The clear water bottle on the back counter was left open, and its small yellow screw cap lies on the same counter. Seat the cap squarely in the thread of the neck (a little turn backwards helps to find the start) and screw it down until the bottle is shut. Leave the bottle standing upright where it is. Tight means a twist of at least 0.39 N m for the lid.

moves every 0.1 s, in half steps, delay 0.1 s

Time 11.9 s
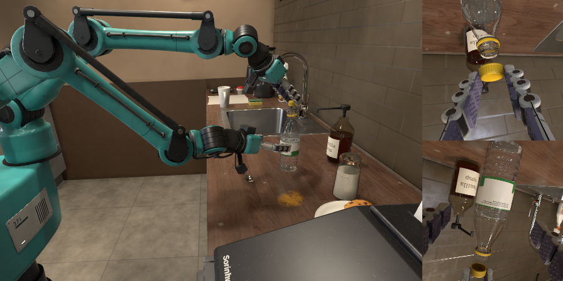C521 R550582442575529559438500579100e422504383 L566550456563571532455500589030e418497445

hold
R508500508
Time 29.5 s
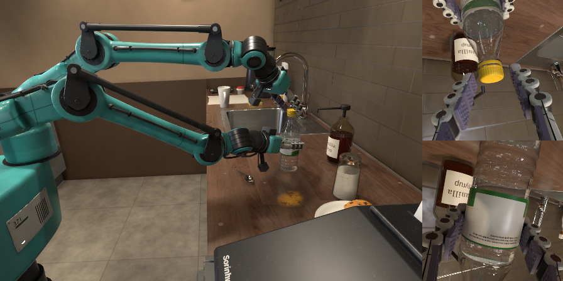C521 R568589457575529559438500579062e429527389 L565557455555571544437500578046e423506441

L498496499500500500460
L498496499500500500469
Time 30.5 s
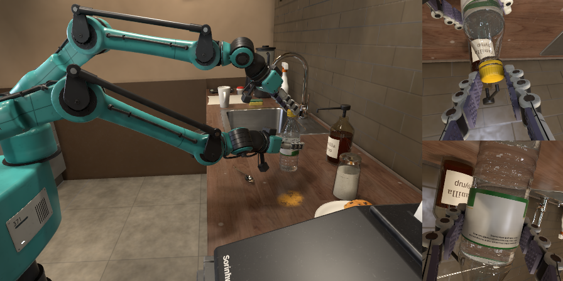C521 R568589457575529559438500578062e429528389 L565557456566571524467500594030e417495447

L497498505500578498500
L499498504500568498500
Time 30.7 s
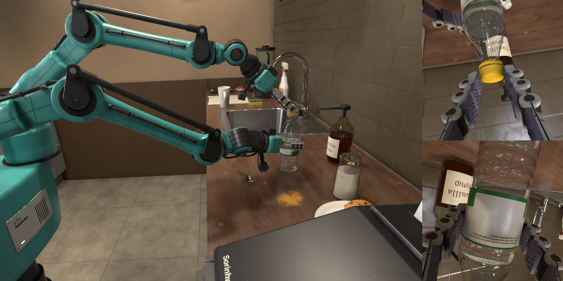C521 R568589457576529559439501579062e429528390 L565557456570571506491500600030e415492452

L500498502500564500500
L500498502500562500500
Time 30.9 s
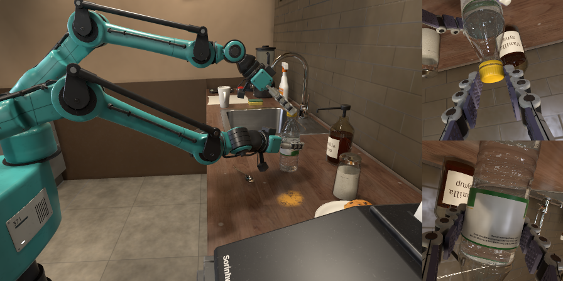C521 R568589457576529558439501580062e429527390 L565557457570571493509500600030e415492455

L501498504501562498500
L501498504500562498500
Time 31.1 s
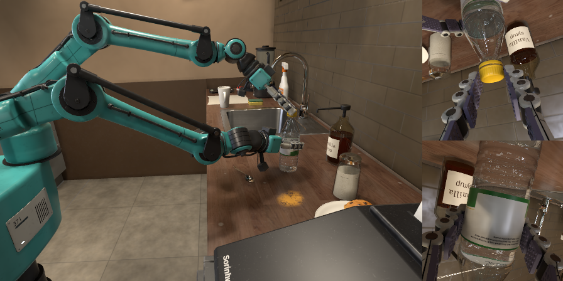C521 R568589457576529558440501580062e429527390 L565557457568571483524500597030e416493458

L501498504501562498500
L499498502502552500500
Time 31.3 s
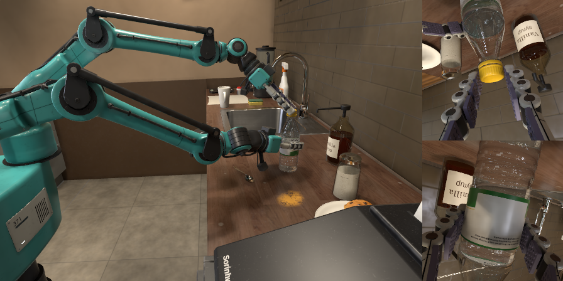C521 R568589457577529557440501580061e429527390 L565557458565570472539501592031e418497461

hold
hold
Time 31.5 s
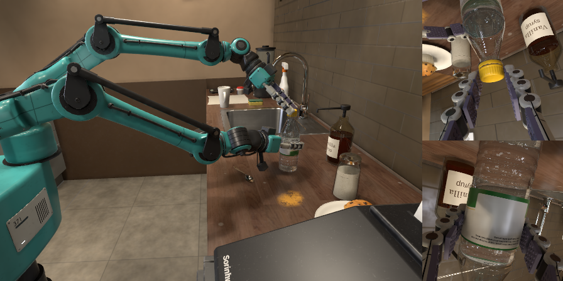C521 R568589458577529557440500580061e429527390 L566557458561570463551501586031e421501464

hold
hold
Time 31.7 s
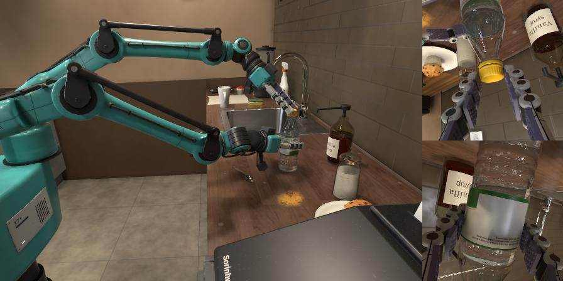C521 R568589458577529557441500580061e429527390 L565557458559570460555501583030e422504464

hold
R497498497500492500540 L498498499502508500540
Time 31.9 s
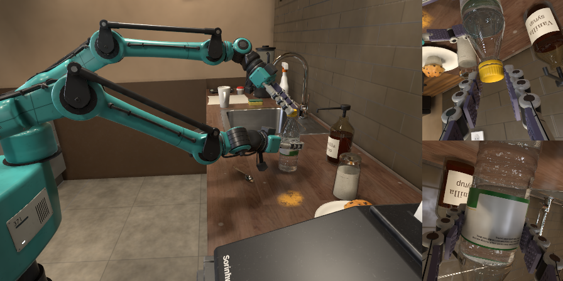C521 R568589458577529557441500581061e429527390 L565557458559570460556501583030e422504465

R497498497500492500540
R497498497500492500540
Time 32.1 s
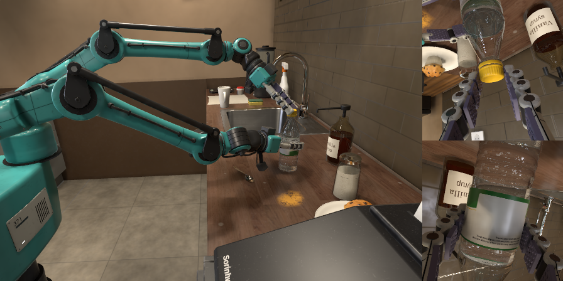C521 R568589458577528557441500581061e429527390 L565557458559570460556501583030e422504465

R497496497500494502540
R498496499500496502528
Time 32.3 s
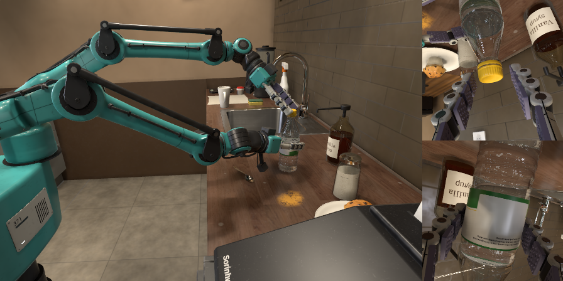C521 R568590457576528558439500579077e429527390 L565558458558570459557500582058e422505465

hold
R498496499500500500500
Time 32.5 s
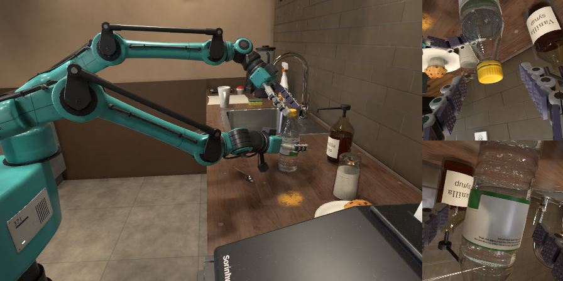C521 R568590457575529559438500579104e429527389 L566558458558570459558500581070e422505465

R492494494 L492490500
R484490487 L487484505
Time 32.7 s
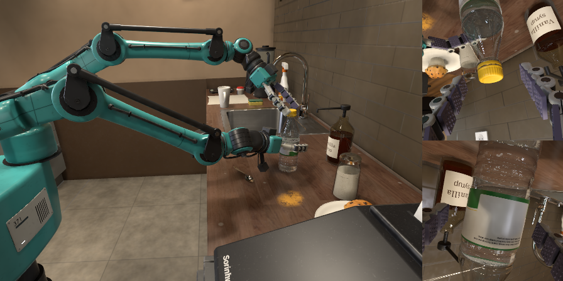C521 R568590457575529559438500578104e429527389 L565558458558570459558500581070e422505465

R466482473 L470468514
R446474456 L454450524
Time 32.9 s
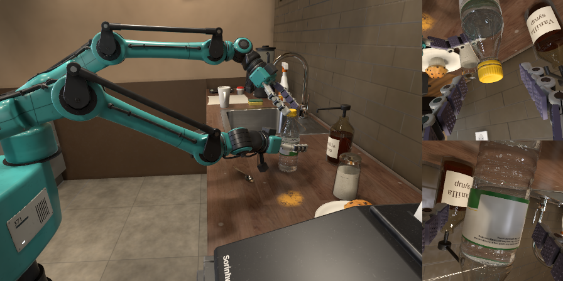C521 R568589457575529559438500579104e429526389 L565557459558570459558500581070e422504465

R428468444 L437438530
R418466436 L426432535
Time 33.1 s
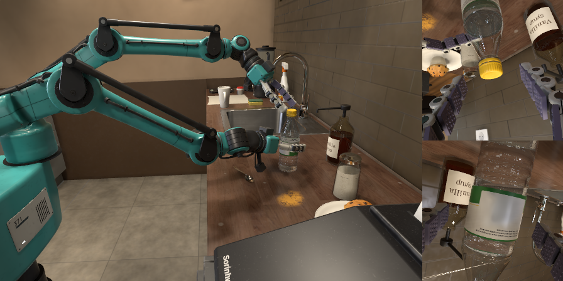C521 R564588454575529559438500579104e428521388 L562554460558570459558500581070e420500466

R420466436 L424436534
R425470440 L427444529
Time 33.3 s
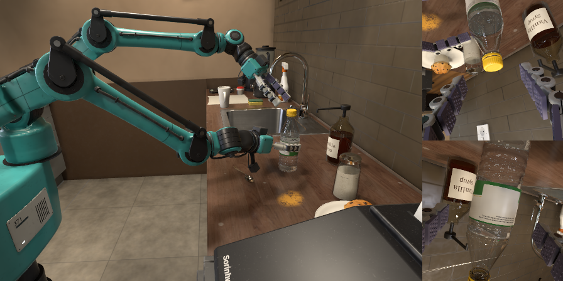C521 R558586450576529559438500579104e425513386 L557549463558570459558500581070e415494466

R438474452 L439454521
R454480464 L454466516
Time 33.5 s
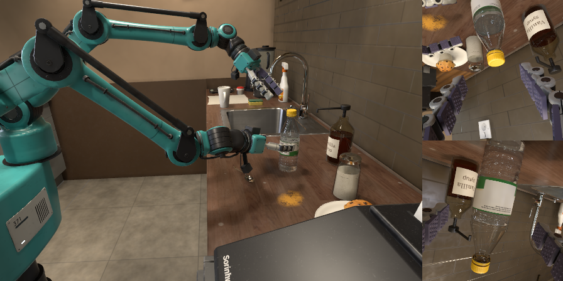C521 R552583445576529559439500579104e423507384 L551545466558570459558500581070e410488467

R471486476 L471478507
R484492487
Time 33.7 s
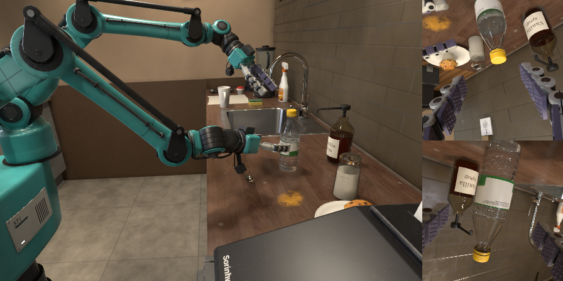C521 R548582442575529559438500579104e421503382 L547542467558570459558500581070e407485467

hold
L496496499
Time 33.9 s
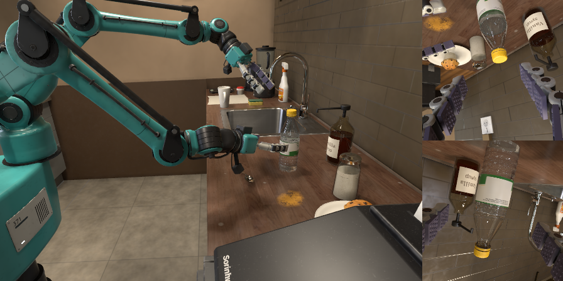C521 R547581440575529559438500579104e420501382 L546541468558570459558500581070e405484467

hold
hold
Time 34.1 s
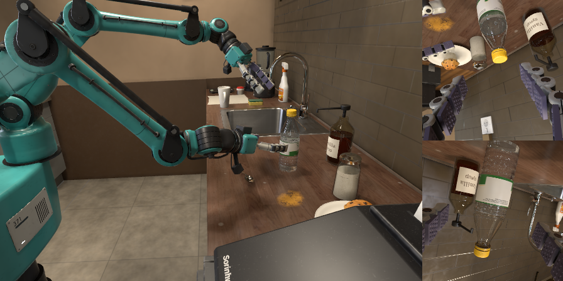C521 R547581440575529559438500579104e420501382 L546541468558570459558500581070e405483467

hold
hold
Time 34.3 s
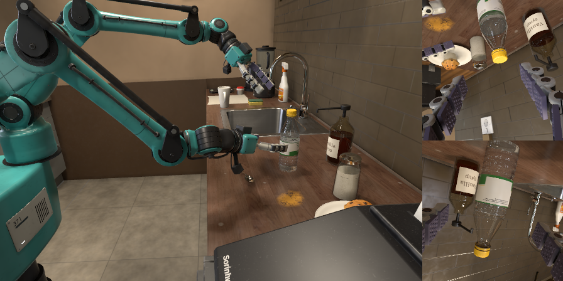C521 R546581440575529559438500579104e420501382 L546541468558570459558500581070e405483467

hold
hold
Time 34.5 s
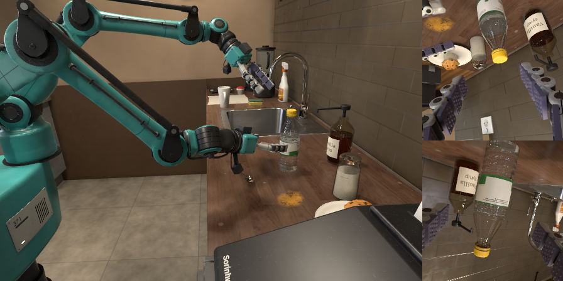C521 R546581440575529559438500579104e420501382 L545541468558570459558500581070e405483467

hold
hold
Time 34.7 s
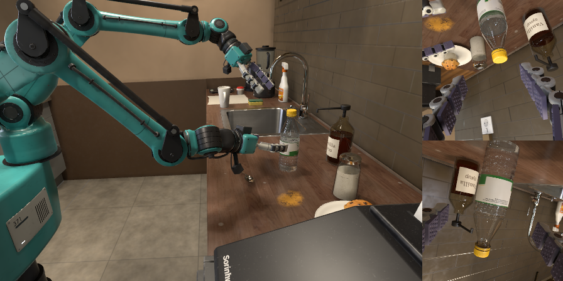C521 R546581440575529559438500579104e420501382 L546541468558570459558500581070e405483467

done
